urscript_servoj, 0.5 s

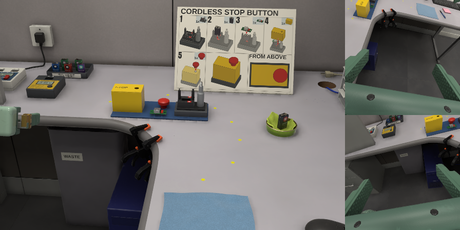R joints -22 46 25 104 125 -68 135, 390 -398 254, 62 63 -45, 68 -73 -8, 110. L joints 12 43 -31 130 -139 55 -26, 392 89 285, 44 -75 -49, -85 -52 4, 110. Torso joints 416. Base. Camera 113 -1073 625, 65 58 -49, 66 -75 0
servoj([-0.3850, 0.8010, 0.4397, 1.8105, 2.1860, -1.1873, 2.3606]) # right
rq_move(0) # right
servoj([0.2057, 0.7580, -0.5376, 2.2652, -2.4212, 0.9537, -0.4522]) # left
rq_move(0) # left
set_torso([0.416])
set_base([0.000, 0.000, 0.0000])

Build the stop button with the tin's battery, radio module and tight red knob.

servoj([-0.3804, 0.8021, 0.4362, 1.8044, 2.1881, -1.1893, 2.3585]) # right
servoj([0.2093, 0.7548, -0.5404, 2.2620, -2.4231, 0.9559, -0.4524]) # left
set_base([0.072, -0.104, 0.1803])
